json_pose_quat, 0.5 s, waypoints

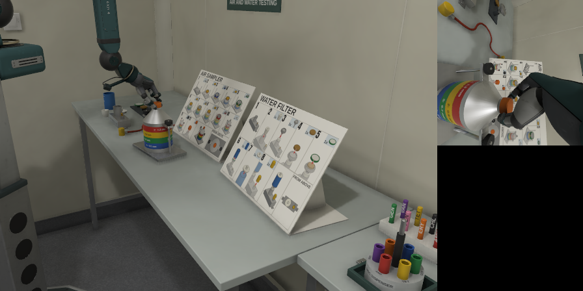R 442 -300 1036, 2 -58 -81, 100 2 0, 19, tips 14 21 124, 16 64 125, 6 45 63. Base. Camera -799 -1024 1412, 87 33 -36, 36 -93 0
{"arm": {"position": [0.442, -0.300, 1.036], "rotation": [0.219, 0.667, 0.680, -0.211], "gripper": 0.019, "thumb": [0.014, 0.021, 0.124], "index": [0.016, 0.064, 0.125], "middle": [0.006, 0.045, 0.063]}, "base": [0.000, 0.000, 0.000]}

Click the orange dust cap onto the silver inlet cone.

{"arm": {"position": [0.442, -0.300, 1.045], "rotation": [0.216, 0.663, 0.686, -0.209], "gripper": 0.004, "thumb": [0.018, 0.042, 0.119], "index": [0.019, 0.045, 0.119]}, "base": [0.000, 0.000, -0.001]}
